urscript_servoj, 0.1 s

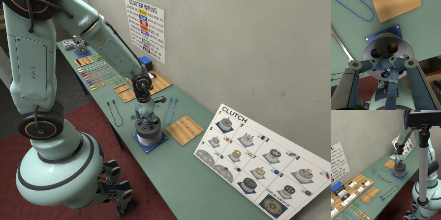R joints 15 12 132 4 29 121, 328 -92 143, 1 0 -100, -77 -64 0, 10, tips 0 -10 132, 9 -8 132, 12 12 121. Torso joints 289. Base. Camera 108 -535 736, 41 55 -73, 79 -61 -2
servoj([0.2674, 0.2112, 2.3053, 0.0696, 0.5017, 2.1178])
rq_move(237)
set_thumb([0.000, -0.010, 0.132])
set_index([0.009, -0.008, 0.132])
set_middle([0.012, 0.012, 0.121])
set_torso([0.289])
set_base([0.000, 0.000, 0.0000])

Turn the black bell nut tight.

servoj([0.2761, 0.2021, 2.3210, 0.0711, 0.4967, 2.1538])
rq_move(254)
set_thumb([0.000, 0.008, 0.119])
set_index([-0.013, -0.008, 0.112])
set_middle([0.006, -0.004, 0.117])
set_base([0.000, 0.000, -0.0001])
